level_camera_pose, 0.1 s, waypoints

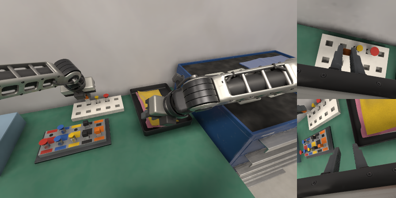R 3 335 311, -50 76 42, 87 42 26, 29. L -279 376 474, -16 84 52, 96 0 29, 17. Base. Head -20 40. Camera 465, 0 64 77, 100 0 0
R501584328450576542587542526029 L430594368484584552596500529017 B500500500 E500500

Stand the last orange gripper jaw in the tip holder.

R501584328451576542587541527029 L437593358484584552596500529000 E500501
